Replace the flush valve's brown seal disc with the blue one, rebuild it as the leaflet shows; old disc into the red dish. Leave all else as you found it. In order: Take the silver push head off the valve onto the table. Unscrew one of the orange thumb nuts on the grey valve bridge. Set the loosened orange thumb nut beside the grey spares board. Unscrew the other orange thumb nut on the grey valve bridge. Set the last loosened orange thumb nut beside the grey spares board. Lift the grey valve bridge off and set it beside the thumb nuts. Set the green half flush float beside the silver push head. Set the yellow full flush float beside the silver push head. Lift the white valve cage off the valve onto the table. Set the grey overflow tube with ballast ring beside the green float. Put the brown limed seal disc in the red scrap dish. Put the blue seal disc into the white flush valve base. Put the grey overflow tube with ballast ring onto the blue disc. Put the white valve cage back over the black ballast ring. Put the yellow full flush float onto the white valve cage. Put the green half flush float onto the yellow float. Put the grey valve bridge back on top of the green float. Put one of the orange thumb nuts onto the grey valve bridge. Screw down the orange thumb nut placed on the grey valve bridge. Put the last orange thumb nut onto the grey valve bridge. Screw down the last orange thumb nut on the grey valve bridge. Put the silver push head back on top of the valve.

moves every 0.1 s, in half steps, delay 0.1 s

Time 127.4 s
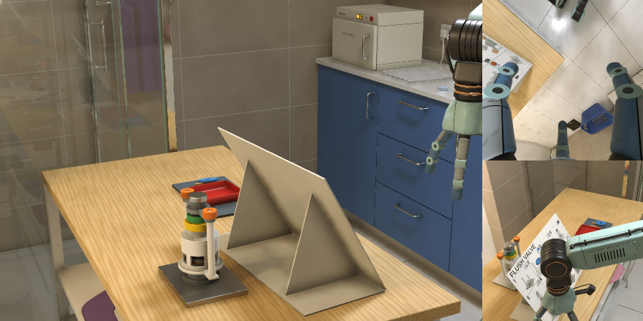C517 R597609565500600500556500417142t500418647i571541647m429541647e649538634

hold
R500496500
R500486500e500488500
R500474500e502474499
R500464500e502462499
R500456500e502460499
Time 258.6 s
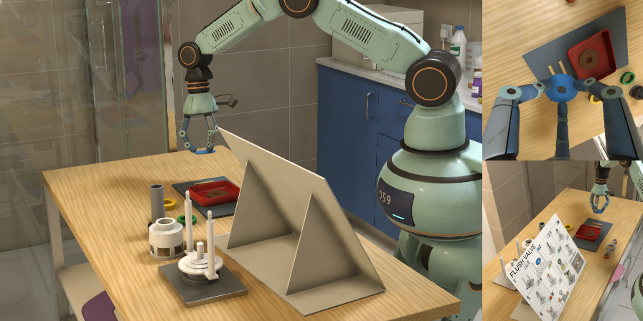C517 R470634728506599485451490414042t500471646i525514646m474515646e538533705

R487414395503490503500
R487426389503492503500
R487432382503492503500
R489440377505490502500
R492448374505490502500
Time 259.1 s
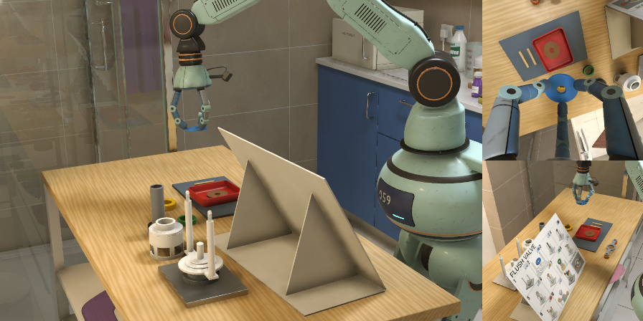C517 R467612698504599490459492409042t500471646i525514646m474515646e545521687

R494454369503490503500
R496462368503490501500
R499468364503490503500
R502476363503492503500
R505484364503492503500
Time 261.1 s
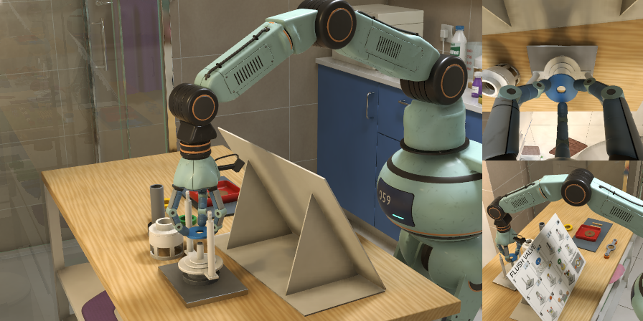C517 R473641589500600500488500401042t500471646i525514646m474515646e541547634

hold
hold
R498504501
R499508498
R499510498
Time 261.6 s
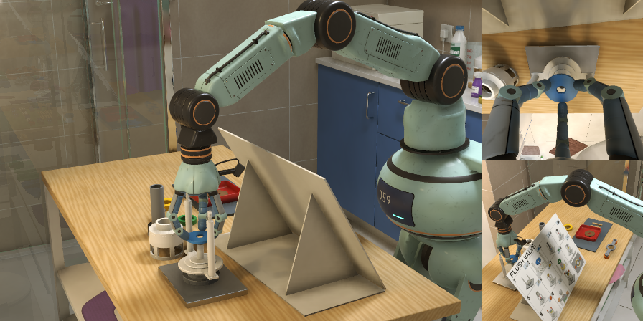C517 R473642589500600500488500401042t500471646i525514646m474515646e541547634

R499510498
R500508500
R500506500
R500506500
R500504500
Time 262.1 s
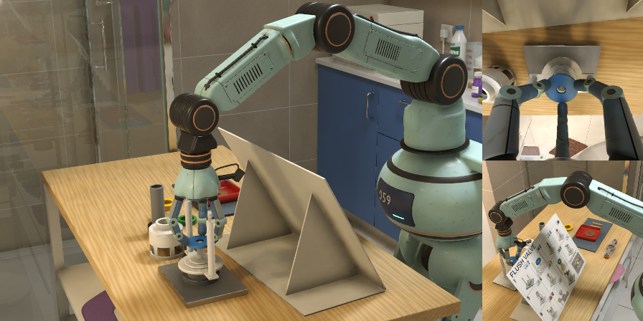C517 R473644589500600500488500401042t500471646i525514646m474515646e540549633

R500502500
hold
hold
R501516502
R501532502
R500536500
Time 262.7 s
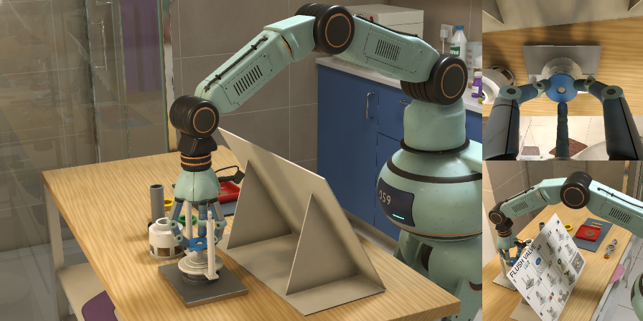C517 R473647589500600500488500401042t500471646i525514646m474515646e539551633

R500532500
R500518500
hold
hold
hold
Rt500501500i498498499m503498499
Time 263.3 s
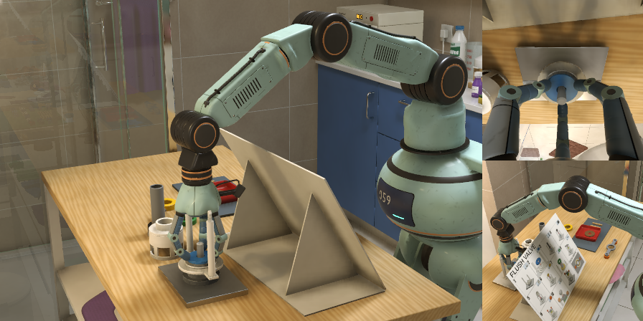C517 R473652589500600500488500401042t500471646i525514646m474515646e539553632

R500502500t500495500i504502500m497502500
Rt500488501i510506501m491505501
Rt500487501i512507501m488507501
Rt500491501
R500494500t500496500
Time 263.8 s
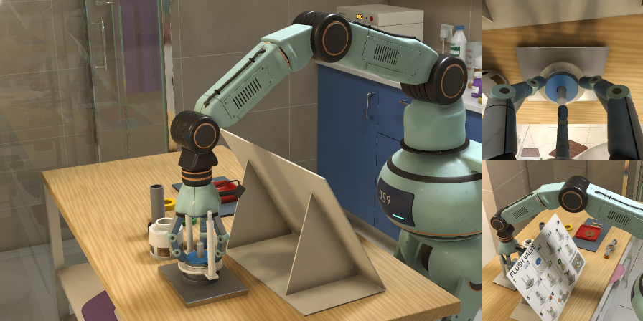C517 R473653589500600500488500401066t500458647i535520646m464521647e539553632

R500470500
R500440500
R498404501
R496378506
R489374526
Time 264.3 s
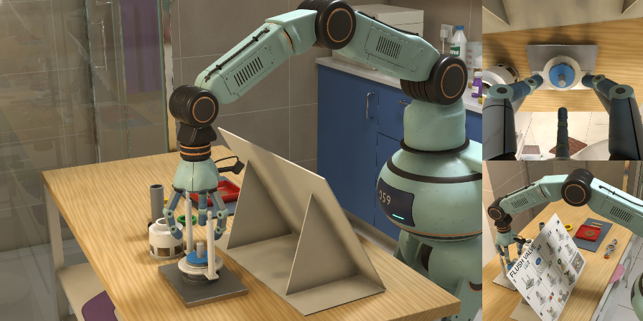C517 R473633590500600500488500401070t500457647i537521646m463522647e542543635

R478382552
R462412582
R451442607
R445478620
R445500624
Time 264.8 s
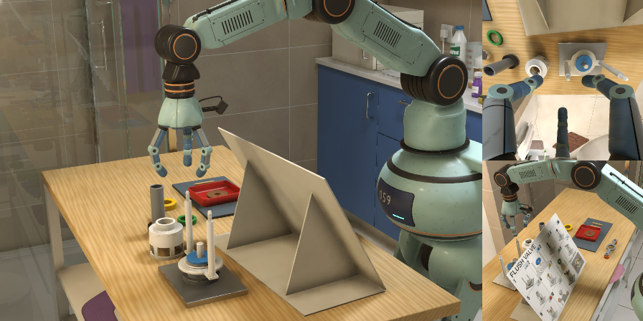C517 R464612610500600500488500401070t500457647i537521646m463522647e542535645

R446520626
R446532621
R446542617
R450548611
R463552584
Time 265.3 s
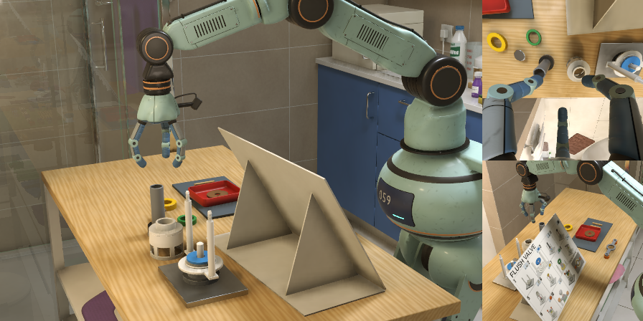C517 R449621646500600500488500401070t500457647i537521646m463522647e532541663

R474554558
R488554529
R497548508
R500528500
hold
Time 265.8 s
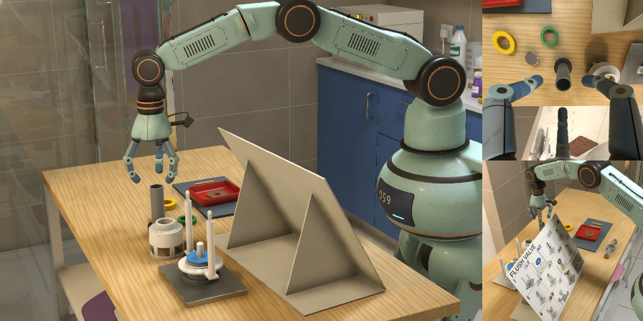C517 R445634654500600500488500401070t500457647i537521646m463522647e528548666

hold
R500500500
R500504500t500505500i496498500m505497500
R501522497
R501542497500498500500t500505500i496498500
R502564499t500505500i496497500m505497500
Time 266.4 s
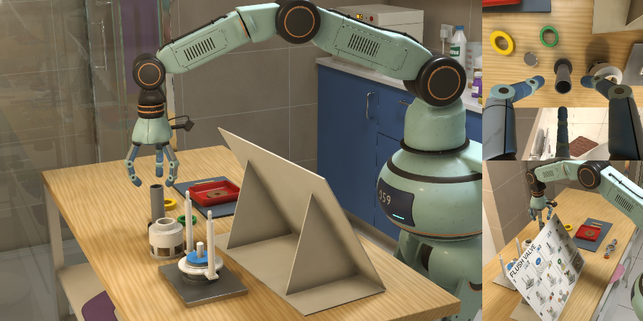C517 R445637654500600500488500401062t500461647i534520647m466519647e527549666

R502576499t500505500i496497500m505497500
R502574499t500505500i496497500m505497500
R500560500t500505500i496498500m505497500
R500544500t500505500i496498500m505497500
R500530500t500505500i496498500m505497500
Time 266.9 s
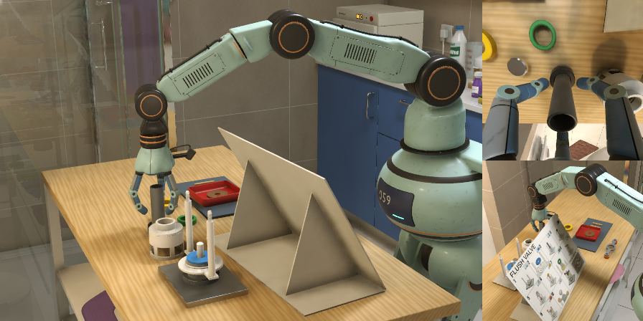C517 R446655654500600500489500401047t500469647i528516646m473515647e524558665

R500516500t500505500i496498500m505497500
Rt500505500i496498500m505497500
Rt500505500i496498500m505497500
Rt500505500i496498500m505497500
Rt500505500i496498500m505497500
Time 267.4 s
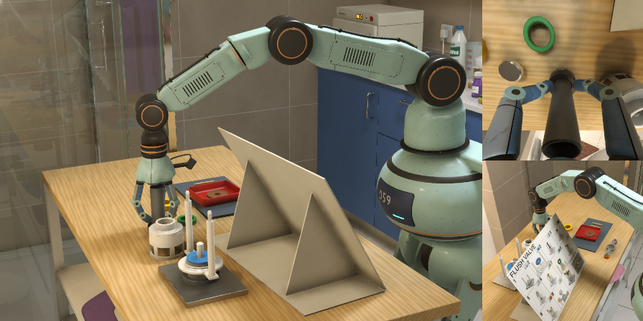C517 R445658653500600500489500401034t500476647i523513646m480512647e523559665

Rt500500499i496498500m501499499
Rt500502500i499499500m503498499
Rt500508497i493496496m510494495
Rt500513495i487493493m516491492
Ri487492493m515491492
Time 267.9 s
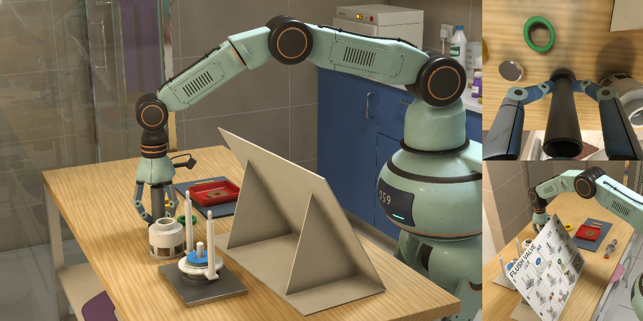C517 R445658653500600500489500401027t500478647i520512646m482511647e523559665

Ri488492494
hold
Rm514491493
hold
R500494500
R500472500
R500444500
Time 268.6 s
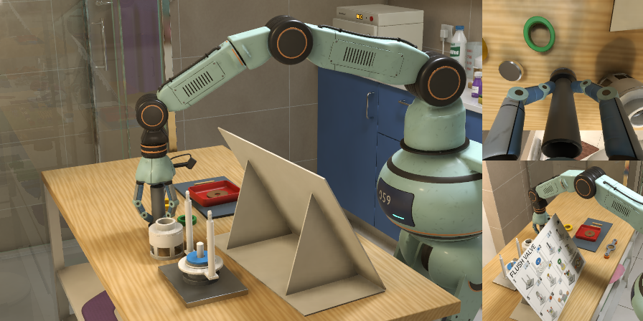C517 R445657653500600500489500401026t500479647i520511646m483510647e524558665

R502412499
R502388495t500513495i486492494m516490492
R507378480t500515493i484491492m517489490
R515380462t500516493i482490491m519488489
R526392437
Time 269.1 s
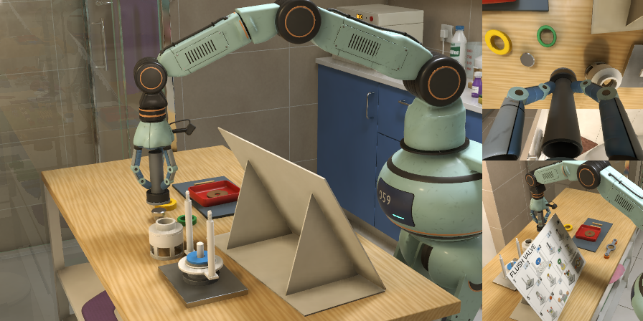C517 R447630651500600500489500401026t500479646i519512646m483510647e530543664

R535408421i483489491
R542426403
R546446395
R549462387
R548474385
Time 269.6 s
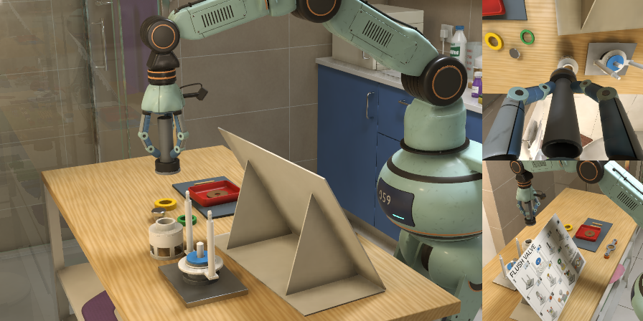C517 R457609626500600501489500401026t500479646i519511646m483510647e539534653

R551486382
R552498384
R547512392
R540526408
R525548440
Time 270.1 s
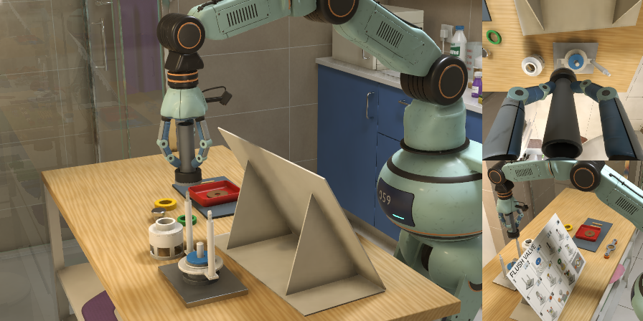C517 R470608596500600501489501401026t500479646i519511646m483510647e544537639

R512568471
R505584491
R502588499498502501500
R500572500
R500550500
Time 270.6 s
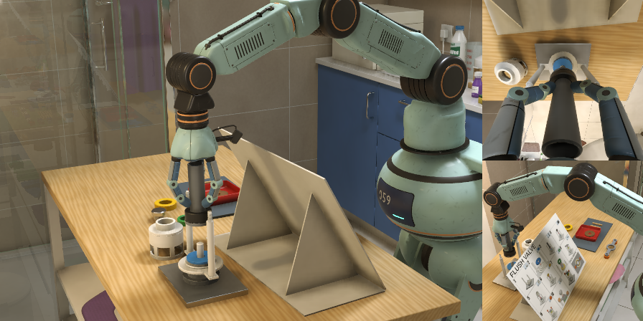C517 R473628589500600500488500401026t500479646i519511646m483510647e542543635

R501526502
hold
hold
hold
R500504500
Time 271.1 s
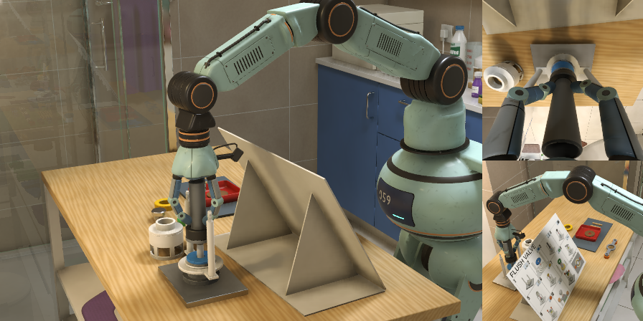C517 R473633590500600500488500401026t500479646i519511646m483510647e542544635

R502508499
R502512499
R500516500
R500526500
R500532500
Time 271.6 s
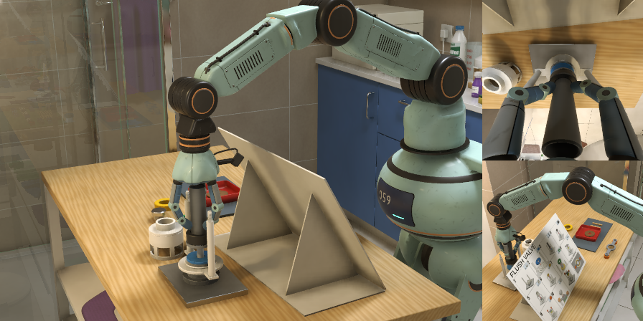C517 R473638589500600500488500401026t500479646i519511646m483510647e541546634

R500530500i484488491m519489489
R500526500
R500514500
R500504500
hold
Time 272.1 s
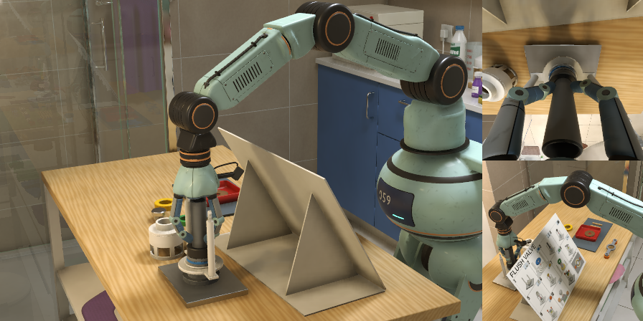C517 R473643589500600500488500401026t500479646i519511646m483510646e540548634

hold
R500500500t500508496i491494496m510494495
R500502500t500501500i499500500m501500500
Rt500498500i502501500m498501500
Rt500496500i503502500m497502500
Rt500489500i509505500m490506500
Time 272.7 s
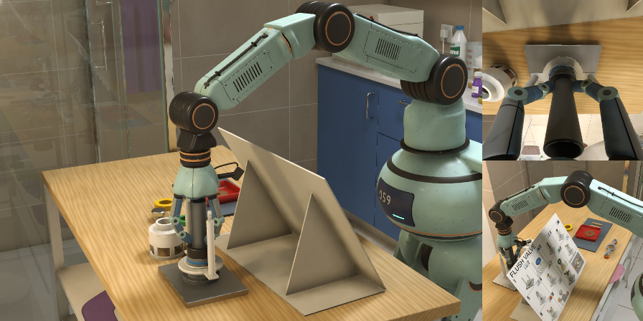C517 R473643589500600500488500401031t500477647i522512646m481512647e540548634

R500496500t500478499i520511500m479512499
R500474500t500474500i523514501m475514500
R500448500i516509500m482510500
R500420500
R498402505
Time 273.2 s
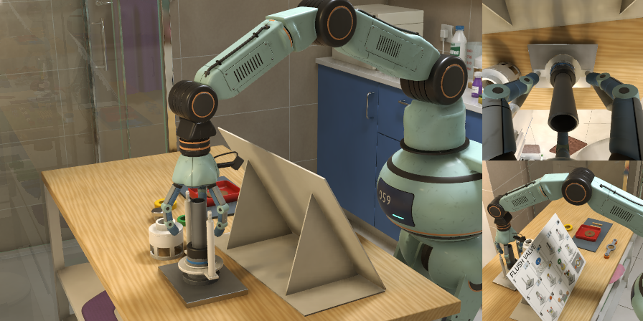C517 R473633589499600500488500401087t500448647i545526647m456526647e542543635

R483406528i501501500
R468422554
R453448580
R442472597
R441508604
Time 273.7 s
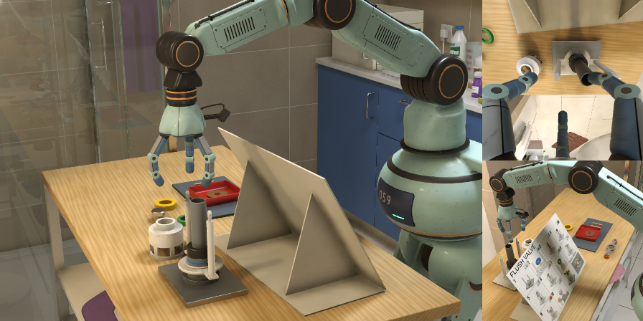C517 R463615606500600500488500401089t500448647i546526647m455526647e540538644

R444536601
R453568582
R464592560
R480600536
R492592516
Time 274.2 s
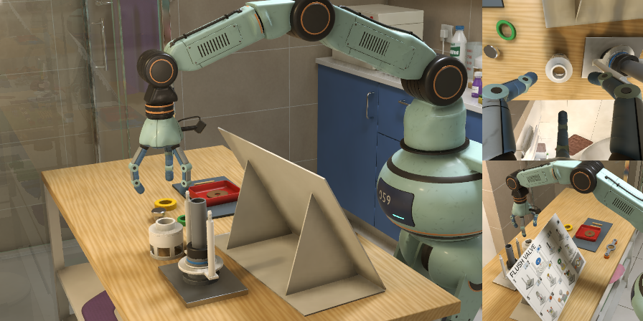C517 R453631625500600500488500401089t500448647i546526647m455526647e533545652

R499570503
R500550500
R502526499
R500508500
hold
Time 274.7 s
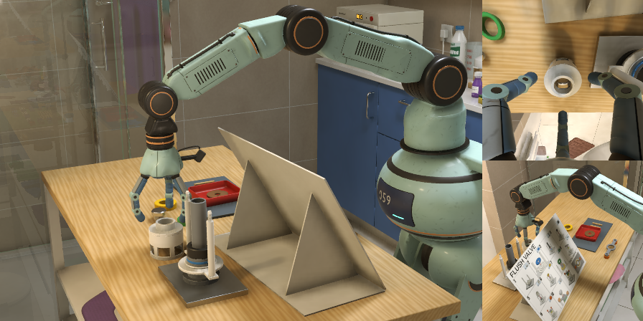C517 R452645626500600500488500401089t500448647i546526647m455526647e529552652

hold
R502520499500498500500t500505500i496498500m504497500
R502542499
R502544499t500505500i496498500
R500534500t500505500i496497500m504498500
R500518500t500505500i496497500m504498500
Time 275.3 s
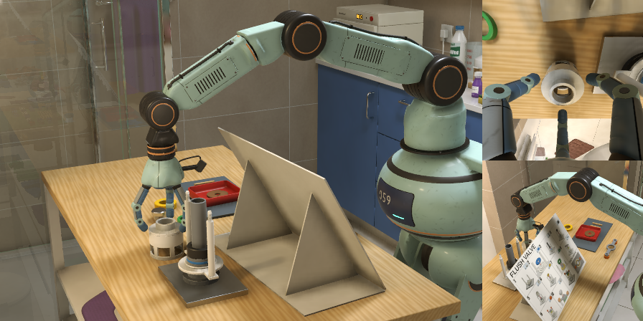C517 R453652626500600500489500401080t500453647i542524647m458524647e528556651

Rt500505500i496497500m504498500
Rt500501500i495498500m505497500
Rt500501500i499500500m501499500
Rt500512498i486492497m514492497
Rt500523494i473485491m527485491
Rt500530490i465479485m536479485
Rt500528490m535480485
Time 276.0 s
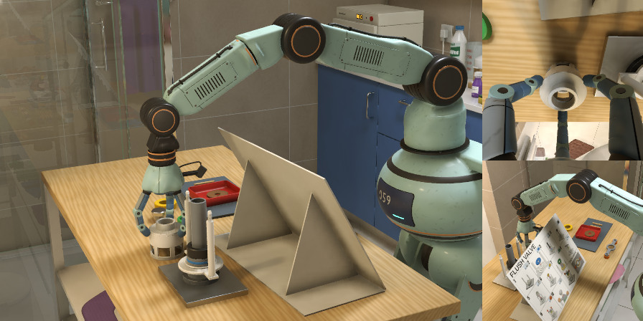C517 R453654626500600500489500401069t500459647i537522646m463522647e528556651

R500496500i465479485
R499472498t500527491
R499444498
R500410500
R500388500
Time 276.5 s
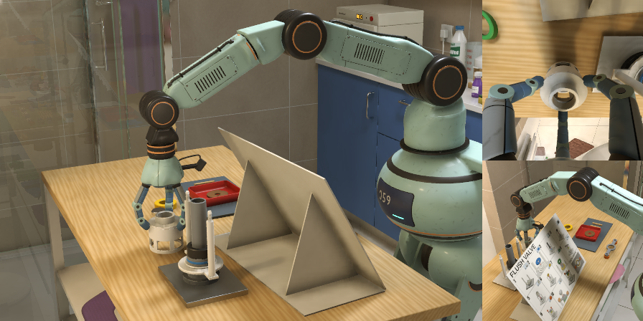C517 R452648626500600500489500401069t500459646i538522646m463522646e529553652

R502374495
R506374489
R515376472
R525386455
R539408432
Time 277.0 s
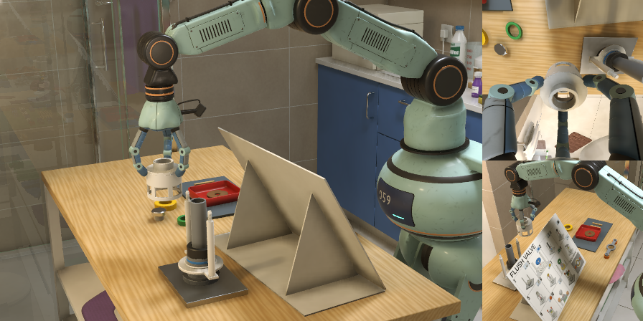C517 R454615623499600500489500401069t500459646i538522646m463522646e535540652

R552432410
R558468399
R561498395
R554528409
R543550431
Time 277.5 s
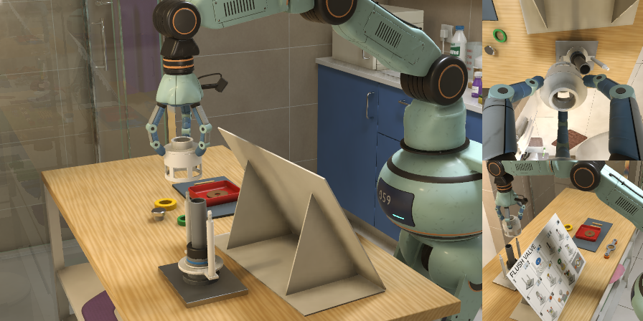C517 R469602597499600500489500401069t500459646i538522646m463522646e545535640

R524570462
R508578488
R500568500
R498550501
R500526500500502500500
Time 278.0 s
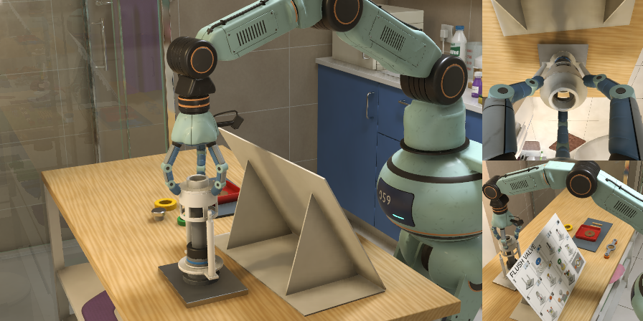C517 R473620590500600500489500401069t500459646i538522646m463522646e544539636

R500508500
hold
hold
R501504502
R501508502
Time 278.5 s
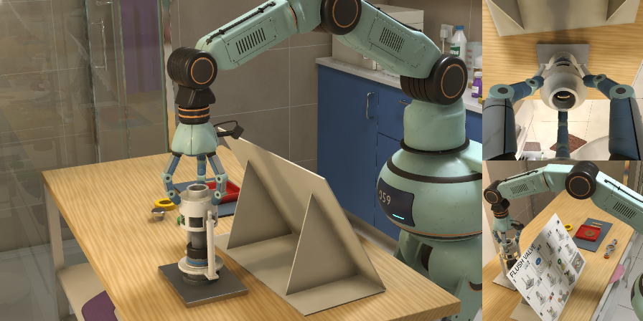C517 R473622590500600500488500401069t500459646i538522646m463522646e544539636

R501512502
R500516500
R500532500
R500550500
R500560500
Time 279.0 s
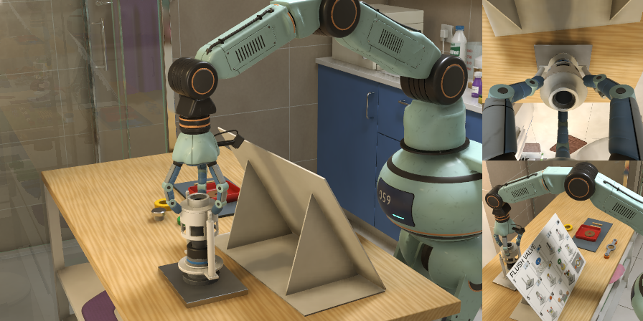C517 R473630590500600500488500401069t500459646i538522646m463522646e543542635

R500564500
R500552500m535481485
R500538500
R501526502
R501520502
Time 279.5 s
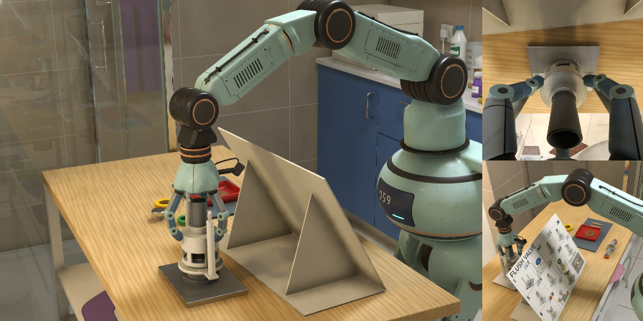C517 R473642590500600500488500401069t500460646i538522646m464522646e540547634

R501518502
R501522502
hold
R500520500i465480485m533479485
hold
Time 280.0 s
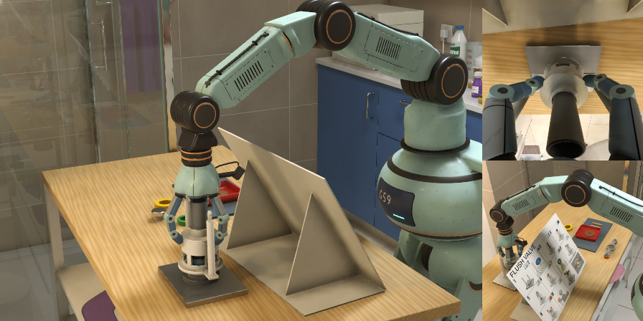C517 R473643590499600500488499401068t500460646i538522646m464522646e540548634

hold
R501524502
R501526502
R501526502
hold
hold
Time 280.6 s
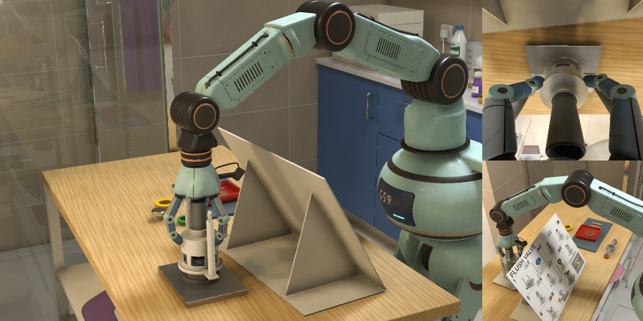C517 R473643590499600500488500401068t500460646i538522645m464522646e540548634

R503512501t500514497i481489496m518489496
R503502501t500499500i500500501m500500501
R500500500t500498500i502501500m499501500
Rt500496500i503501500m497501500
Rt500491500i507504500m493503500
R500496500t500490500i507504500m492503500
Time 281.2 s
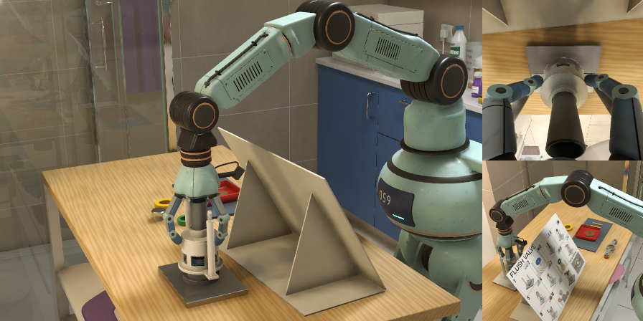C517 R473643590500600500488500401076t500456646i541524646m460524646e540548634

R500472500t500494500i504502500m495502500
R501444502m499500500
R498412512t500500501
R492394527
R483400559i499499500
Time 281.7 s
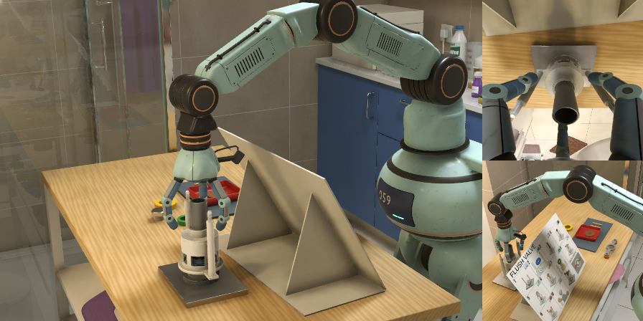C517 R473629592500600500488500401089t500448646i546527646m455526646e543539637

R474422590
R471450613
R467474621
R466494624
R466508624
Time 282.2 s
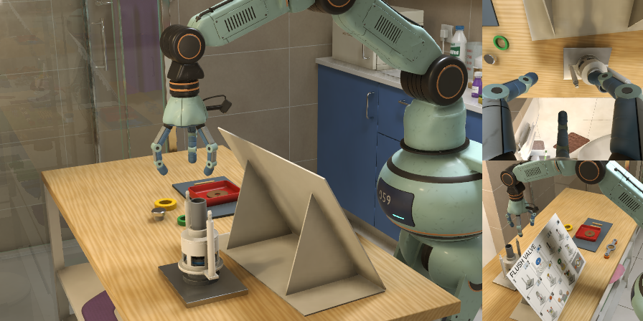C517 R466613619500600500488500401088t500448647i545526646m455526646e543529653

R467518626
R467526626
R468534623
R467540619
R468548617
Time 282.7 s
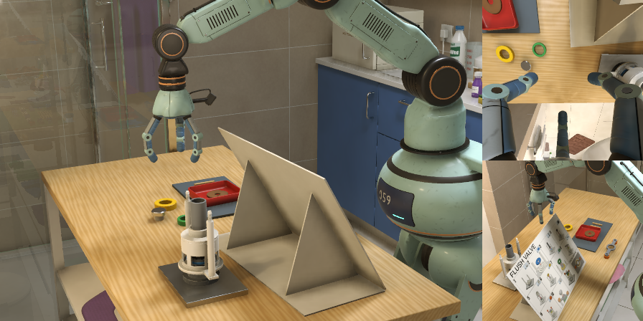C517 R457620653500600500488500401088t500448647i545526646m455526646e537531668

R469554614
R472562611
R472570606
R472580602
R474588590
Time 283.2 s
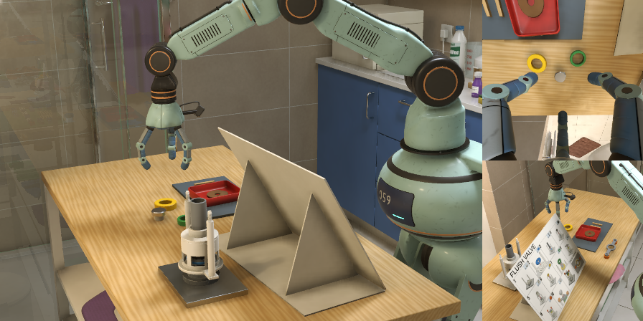C517 R450634681500600500488500401088t500448647i545526646m455526646e530540679

R482590568
R490586545
R496570521
R499550507
R498526501
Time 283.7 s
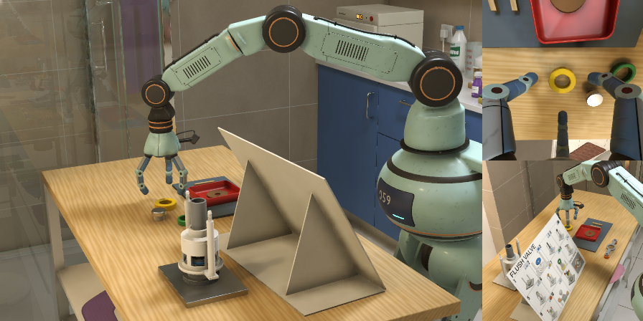C517 R446658698500600500488500401088t500448647i545526646m455526646e523558688

hold
hold
hold
R501514497500498500500t500505500i495497500m504497500
R500526496
